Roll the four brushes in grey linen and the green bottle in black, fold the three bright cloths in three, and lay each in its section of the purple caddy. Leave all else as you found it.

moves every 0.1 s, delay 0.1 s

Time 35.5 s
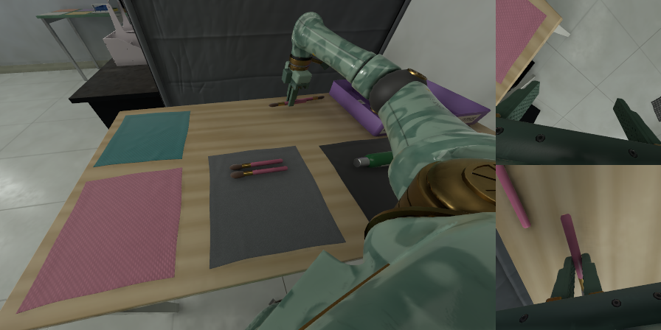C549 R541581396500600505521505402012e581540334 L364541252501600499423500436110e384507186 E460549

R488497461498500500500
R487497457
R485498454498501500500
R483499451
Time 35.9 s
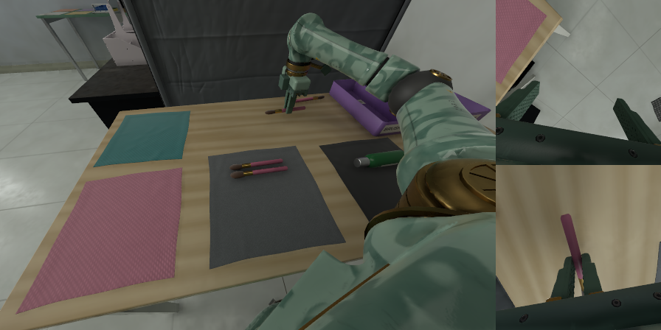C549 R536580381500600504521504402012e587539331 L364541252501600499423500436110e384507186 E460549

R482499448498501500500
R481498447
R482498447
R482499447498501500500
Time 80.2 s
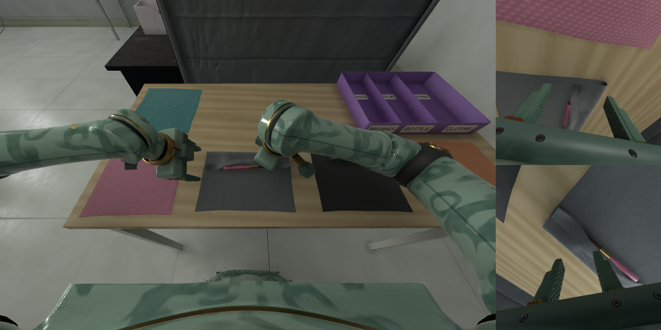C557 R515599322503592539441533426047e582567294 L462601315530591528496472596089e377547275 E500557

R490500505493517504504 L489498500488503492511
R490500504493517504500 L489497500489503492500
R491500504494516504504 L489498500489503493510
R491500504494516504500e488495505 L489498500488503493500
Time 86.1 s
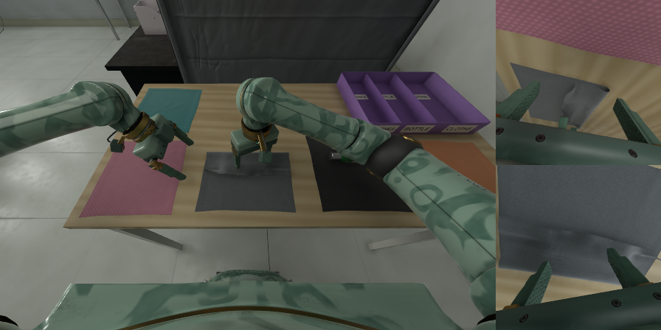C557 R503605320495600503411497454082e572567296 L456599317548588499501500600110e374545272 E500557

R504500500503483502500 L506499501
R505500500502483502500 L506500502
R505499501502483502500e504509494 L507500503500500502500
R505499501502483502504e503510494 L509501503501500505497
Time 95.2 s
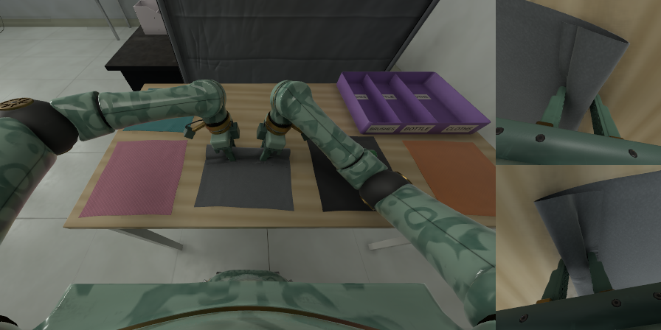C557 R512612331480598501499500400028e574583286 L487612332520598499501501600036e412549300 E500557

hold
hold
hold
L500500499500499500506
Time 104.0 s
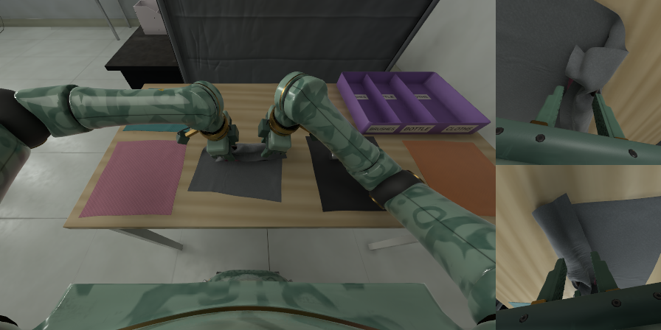C557 R512599326481596520498520402036e579581286 L487601327520596520501480598044e406541299 E500557

R507492485492500493500 L492485485492499507497
R513491483491500491500 L486486483491499509500
R518490481491500491504 L481486481491499509500
R523489479491500491500 L477487478491499509500
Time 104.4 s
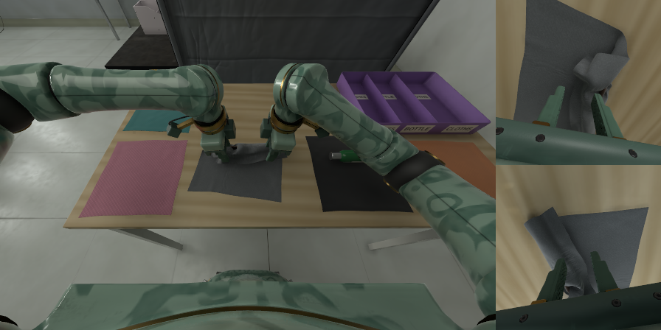C557 R518595319492599508500508400040e585568292 L481595320509599508501492600041e406533299 E500557

R525488479491500492500 L476488478491499509500
R516492486494500495500e515474504 L484492486494500506500
hold
hold
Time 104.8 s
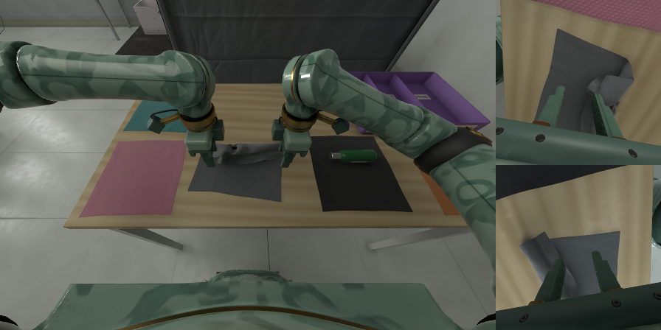C557 R525592314500600500499500400040e590559294 L475592314501600500501500600041e404528298 E500557

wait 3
R500499499
hold
hold
L506501512497500500514
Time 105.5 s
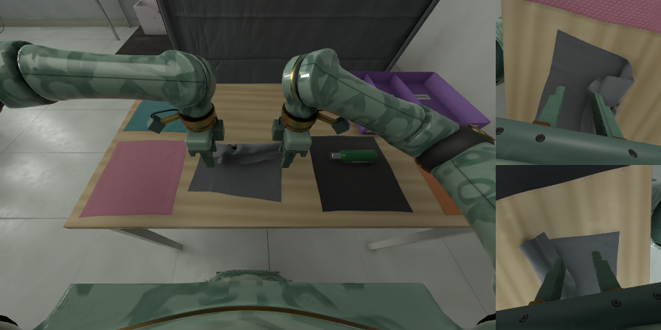C557 R525592313500600500499500400040e591558294 L475592314500600500501500600041e404528298 E500557

L511503525493500500529
L513504530492499500500
L513503531492500500540
L513502530492500500540
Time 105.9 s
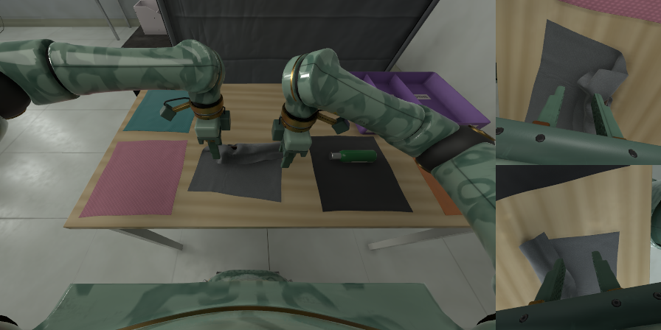C557 R525592313500600500499500400040e591558294 L479593324500599490501510599041e415530302 E500557

L513503530492500500540
L513503531493500500530
L512503529493500500500
L507502517
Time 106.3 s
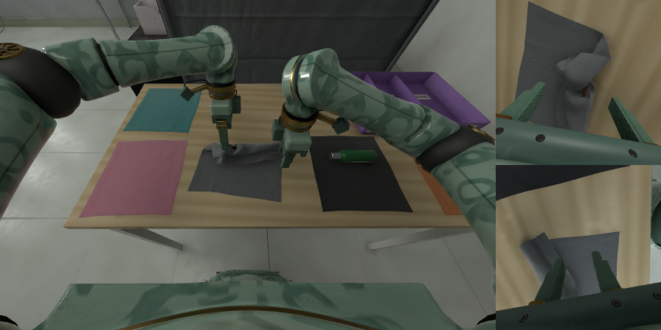C557 R525592313500600500499500400040e591558294 L485595338500597477501523597100e431534306 E500557

L503500505
hold
hold
R502502503 L499500497501492501496
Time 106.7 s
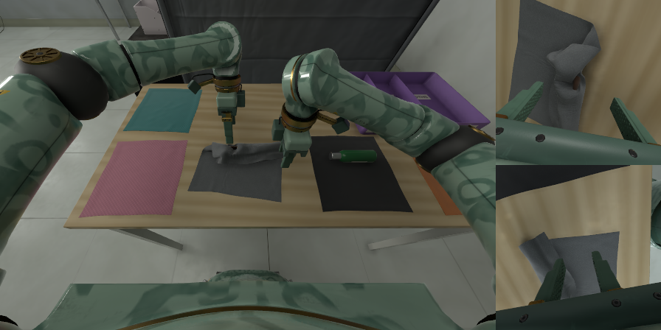C557 R525592313500600500499500400040e591558294 L486595341500597475501525597100e433534306 E500557

R503505507500499500497 L498501494502485502491
R504506508500498500500 L497501493502483502500
R504506508 L498501493502483502496
R504505508501498500500 L498501493502483502500
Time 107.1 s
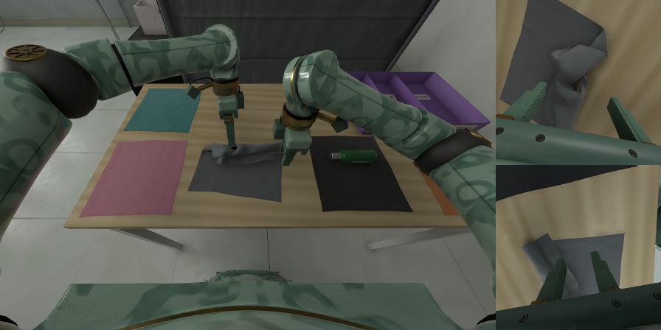C557 R526594316500600499501499400037e591561293 L486596339502598478480522596087e428532305 E500557

R503505508501498500500 L498501492502483502495
R503506508500498499500 L497500492502482502500
R504506508500498499497 L498500493502483502496
R504505508501498500500 L498501493502483502500
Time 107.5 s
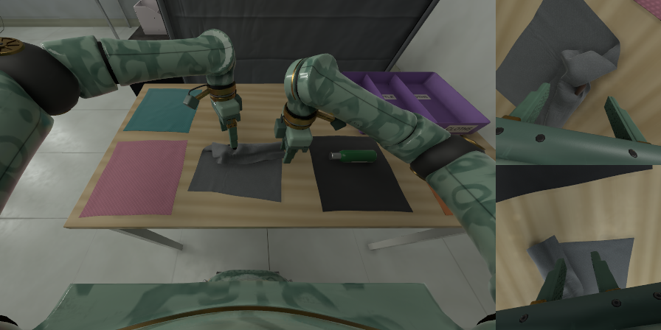C557 R527597320500600500504500400037e590562293 L485596336504598482458518589082e424530305 E500557

R505505508 L498501493502483502495
R504505508500499500500 L497501493502483502500
R504506508500498500500 L497501493502483501496
R504506507500498500500 L497501492502483502500
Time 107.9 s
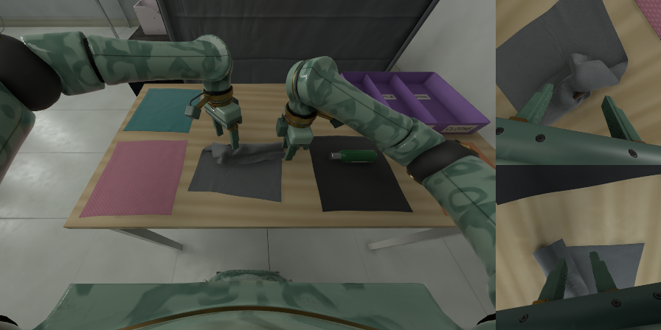C557 R529600324500600500507500400034e590566291 L483597333505599487433513573069e419527304 E500557

R504506508501498500497 L497501493502483502495
R503505508501498500500 L498501493502483502500
R503506508500498500500 L497501492502483502496
R504505508500498500500 L497501492502483502500e498488498
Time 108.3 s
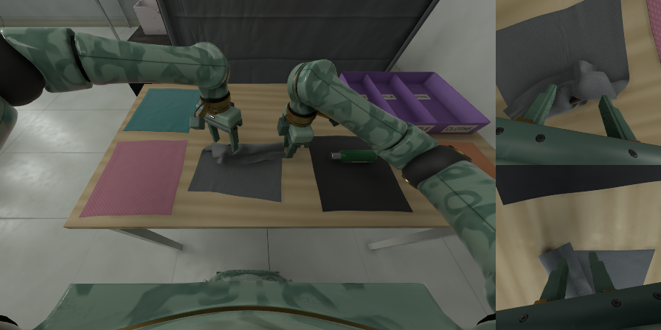C557 R531602327500600500510500400031e589568290 L482598330505600491416508554060e417524303 E500557

R504505507 L497501493502483502495
R502503504 L497500493502483502500
L497501493502483502495
L497501492502483502500
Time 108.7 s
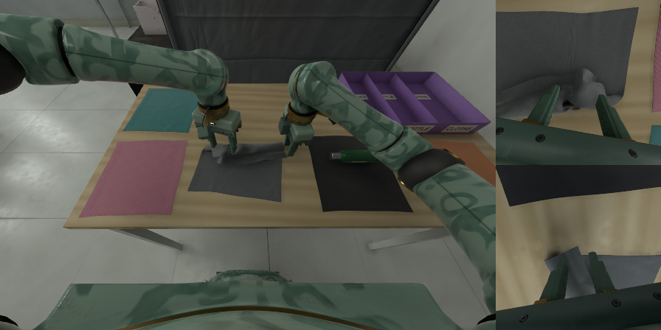C557 R532604330500600500511500401031e588569290 L481598327503600496405504530050e416519302 E500557

L497501492502483502496
L497500493502484502500
L497500493502485502500
L498500495502490501500
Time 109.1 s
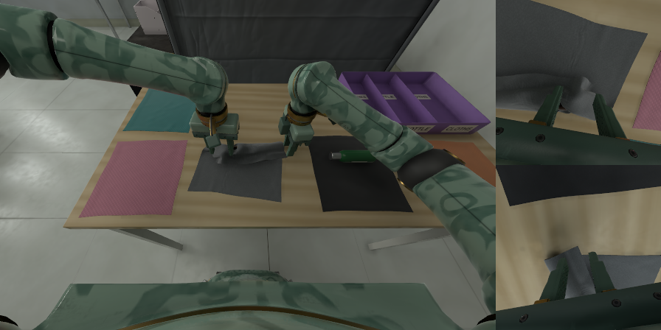C557 R532604330500600500511500401031e588569290 L479599324500600499400500505046e417515301 E500557

L500500498
hold
hold
R501513504500499500490 L498518498499501500497
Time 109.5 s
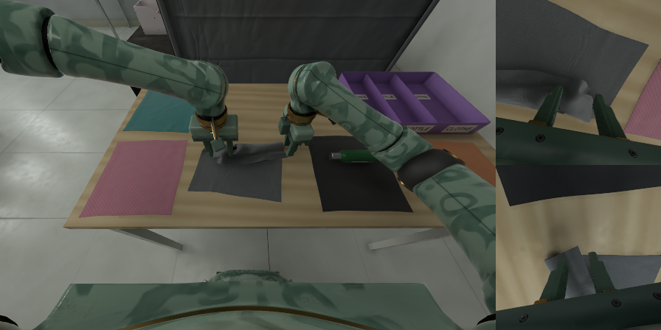C557 R532604330500600500511500401031e588569290 L479599323500600501400500499046e417515301 E500557

R502526507 L496533497499501500497
R501523505 L497529498
R500511501 L499514499
R501506499 L500507499
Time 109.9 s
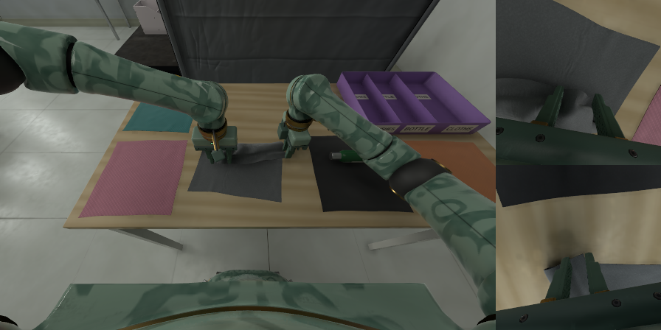C557 R533612332500600499512500401021e586575287 L478610322500600499400500500043e417522302 E500557

R500506499501500500497 L500506500500500500493
R500504500 L500504500
R500501501500500500496 L500501499500500500492
R500501501
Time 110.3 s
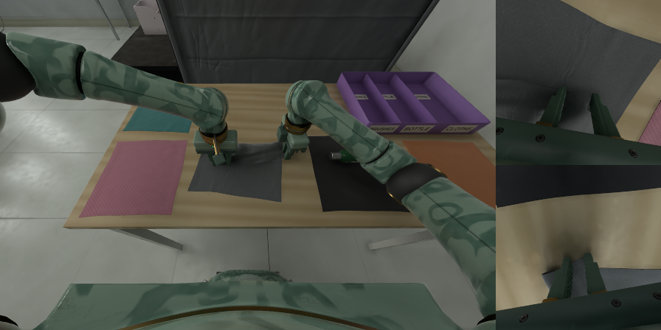C557 R533614332500600501512501401014e586577286 L478612322500600499400500500028e417523303 E500557

R500501502500500500496 L500500500500500500490
R500501502 L499500500500500500490
R500501502500500499495 L499500500500500500491
R500501502500500499495 L499499500500500500491
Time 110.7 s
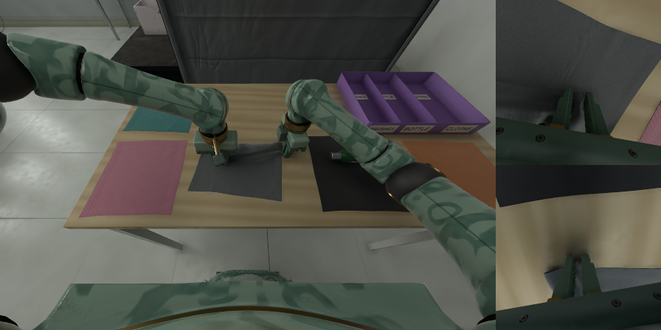C557 R533614333500600500512500401002e585576287 L478612322500600499400500500008e417523303 E500557

R500501503 L500499500500500500495
hold
R501501501500500500500
hold
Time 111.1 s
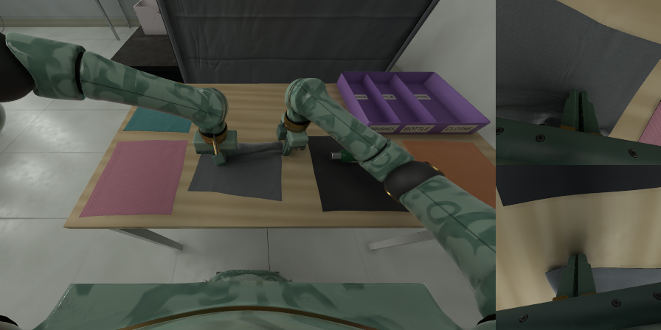C557 R532614334500600500512500401002e585576287 L478612322500600499400500500003e417523303 E500557

hold
hold
R500494501 L500493502
R500487502 L500486505
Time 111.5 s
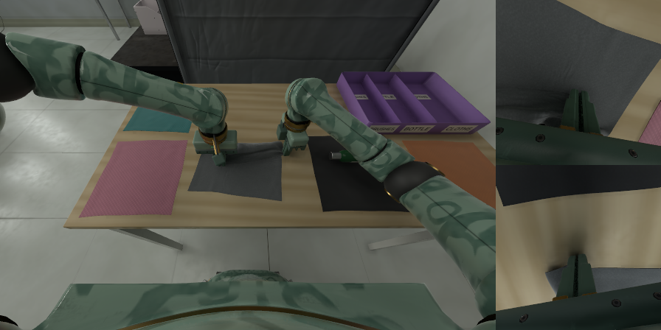C557 R533614334500600500513500401002e585576287 L478612322500600499400500500003e417523303 E500557

R499483502 L500483508
R499483502e499491506 L501483509
R499483504500502500500 L500483511
R499483506500504500500 L500484513
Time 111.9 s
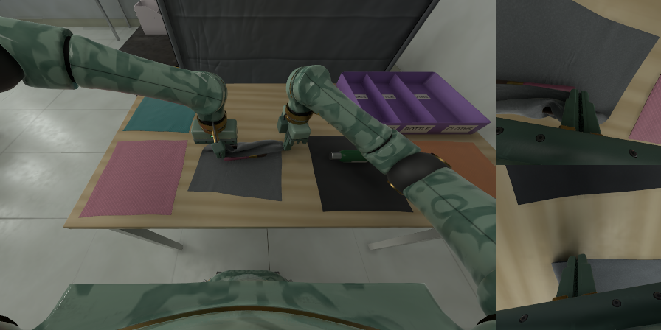C557 R532606336500600500511500401002e585571291 L478604327500600499400500500003e417519302 E500557

R499482507500505500500 L500484515
R499482508500505500500 L500484518
R499482509500505500500 L499485520
R500483509500505500500 L498486521
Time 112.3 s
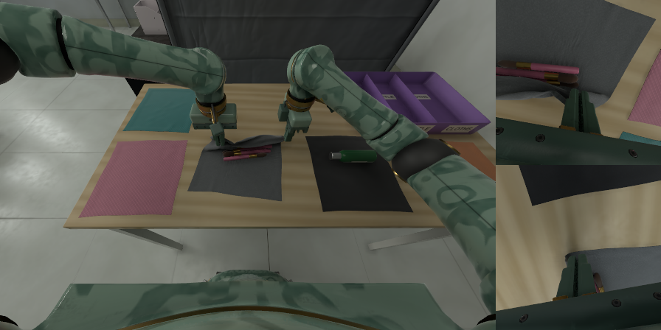C557 R532599340500600500503500400002e584564294 L478597335500600499400500500003e419517302 E500557

R500489505 L499491513
hold
hold
R500500500
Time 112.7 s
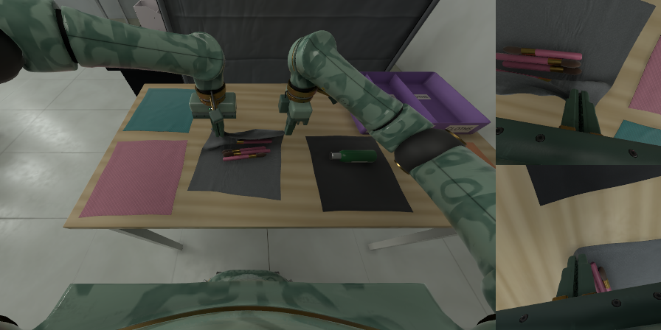C557 R532596341500600500501500400002e584562296 L478595338500600499400500500003e420517302 E500557

hold
hold
R500501510503500500500 L499501514504500500500
R499502521506501500500 L499503528507500500500
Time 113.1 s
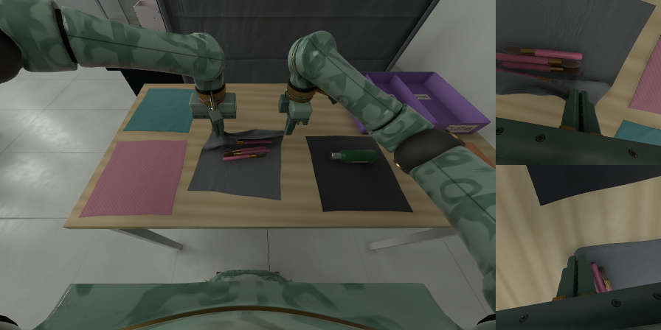C557 R532596342500600501501501400002e584562296 L478595339500600500400500500003e420517302 E500557

R498504525508501500500e484514499 L499505531508500500500
R499506525509500500500 L498507530509500500500
R499510525509500500500 L497509529510500500500
R499512525510500500500 L498512528510500500500
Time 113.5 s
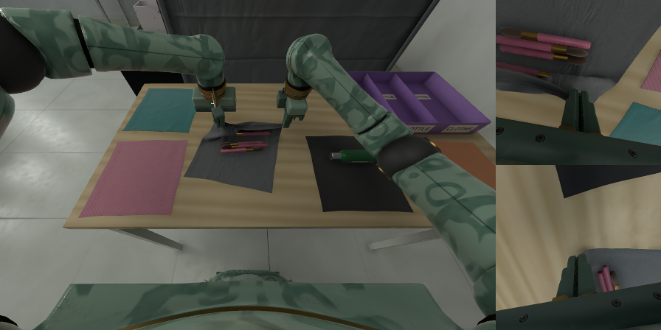C557 R531598353500599512501512401002e578566295 L477598352500599512400500500003e422521303 E500557

R499515524511500500500 L498515526511500500500
R499516522511500500500 L498516523511500500500
R499515519509500500500 L498515520509500500500
R499514516507500500500 L498515518507500500500e506508501
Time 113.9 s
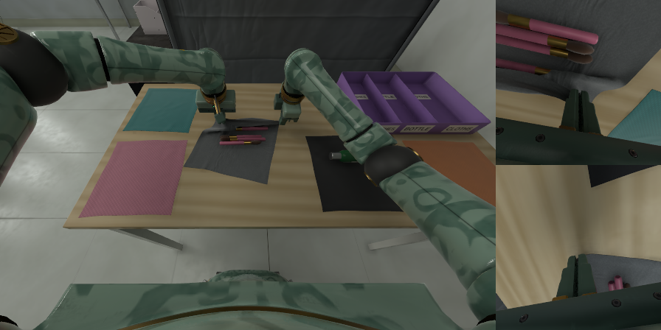C557 R531606364500596527501527404002e573572294 L476605364500596527400500500003e425528305 E500557

R499514513507500500500 L498515515506501500500e505509501
R500513510506500500500 L499513512506501500500
R500508505504500500500 L499508506
hold
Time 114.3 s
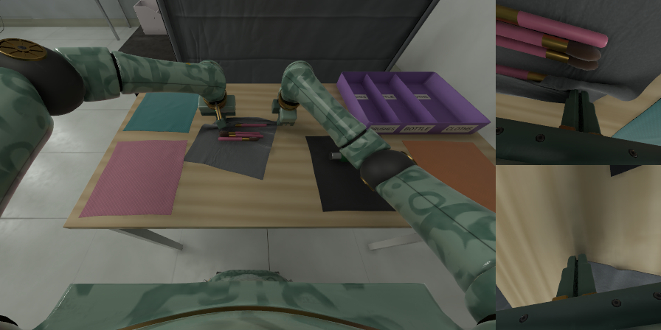C557 R531611368500594534501534406002e572574292 L476611369501594534400500501003e427531305 E500557

hold
hold
hold
R500499500500500500519
hold
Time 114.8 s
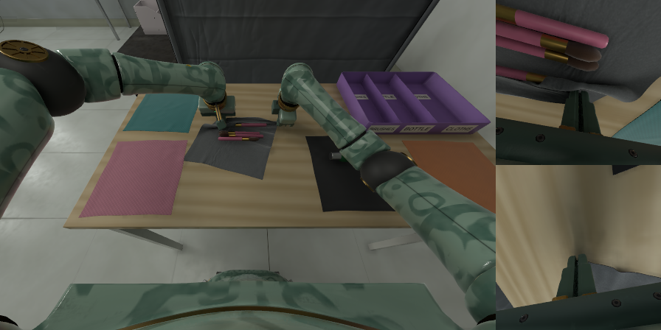C557 R530611368500594534501534406002e572574292 L476611370501594534400500501003e426531305 E500557

hold
hold
R500497499
R501483497498500500500
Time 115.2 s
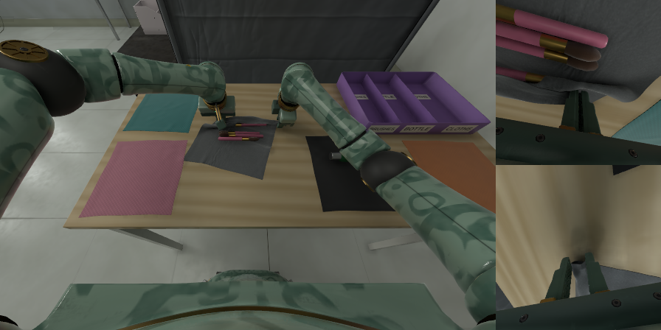C557 R530611368500594534501534406021e572574292 L476611370500594534400500501003e426531305 E500557

R500470494495500501514
R488475495493499504500
R474488498493498508519
R468495500493498510500
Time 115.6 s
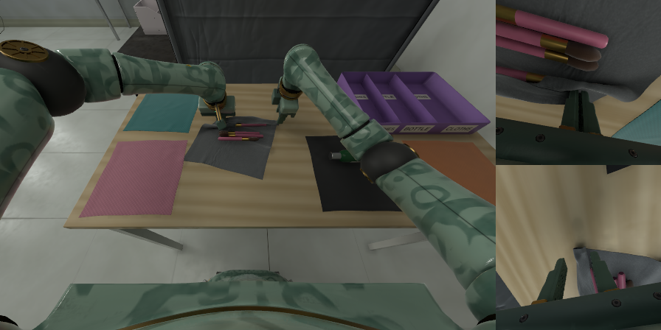C557 R527602367495596527500527404047e571570295 L476611370500594534400500501003e426531305 E500557

R468495500493498511512
R468495499493498511500
R470495499494498510500
R481497499496499506500
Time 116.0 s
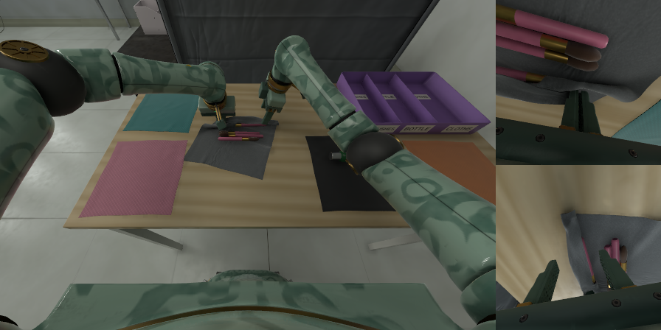C557 R513600367479596517499517401060e562566298 L476611370500594534400500501003e426531305 E500557

hold
hold
hold
hold
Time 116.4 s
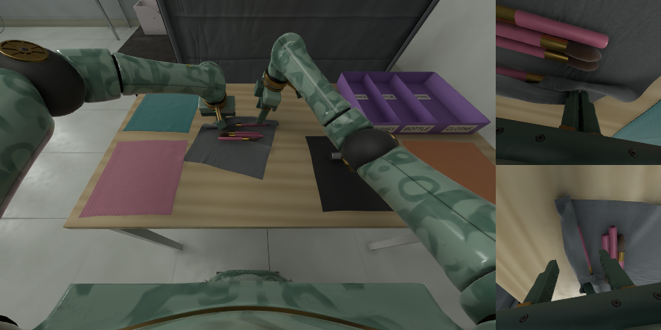C557 R510600367476596514499515401060e559565299 L476611370501594534400500501003e427531305 E500557

R500499499
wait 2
R498505492499500499483
R496511485498500498466
R494513482497500497500
